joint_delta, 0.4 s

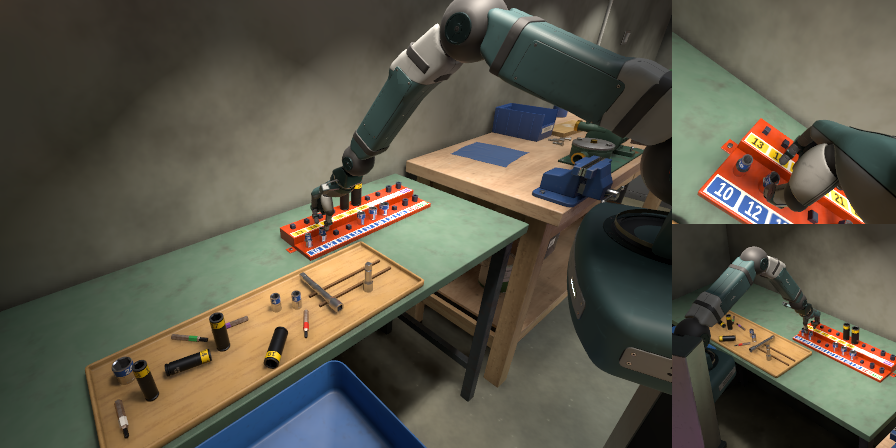R joints 17 60 85 -2 12, 709 -174 70, 5 11 -99, 90 -45 -1, 19, tips 15 23 124, 15 71 125, 6 43 74. Torso joints 758. Base. Camera 239 556 554, 44 -75 -49, -87 -49 -3

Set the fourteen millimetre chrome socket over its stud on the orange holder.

R451467514519470499t500500500i500500500m500500500
